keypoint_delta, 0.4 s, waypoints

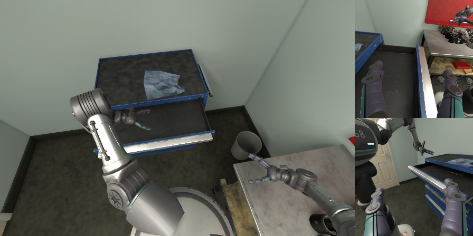R 273 577 153, -96 7 26, 26 1 97, 83, tips 0 -50 96, 8 49 97, -8 49 97. L -131 590 374, 93 35 12, 14 -3 -99, 83, tips 0 50 96, 8 -49 97, -8 -49 97. Camera 810, 0 84 54, 100 0 0

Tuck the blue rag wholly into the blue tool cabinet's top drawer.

R500500500 L614493578470574536457534531
